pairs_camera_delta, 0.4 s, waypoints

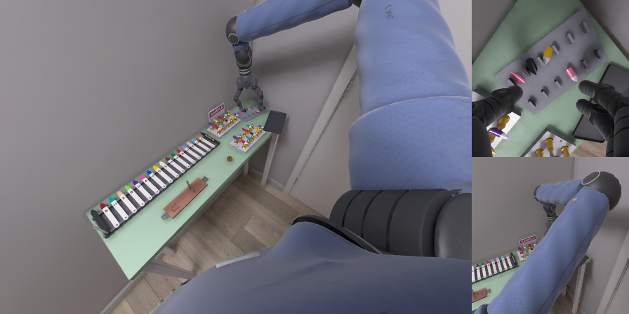R 79 -299 903, 18 63 75, 98 -9 -16, 80, tips 0 -52 176, 15 51 178, -15 51 178. Base. Camera 570, 0 -64 -77

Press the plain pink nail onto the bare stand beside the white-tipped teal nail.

position x=-13 y=+1 z=-4 rotation rx=+1.3 ry=+14.0 rz=+24.2 grip=-1 thumb thumb_x=+0 thumb_y=+0 thumb_z=+0 index index_x=+0 index_y=-1 index_z=+0 middle middle_x=+0 middle_y=-1 middle_z=+0
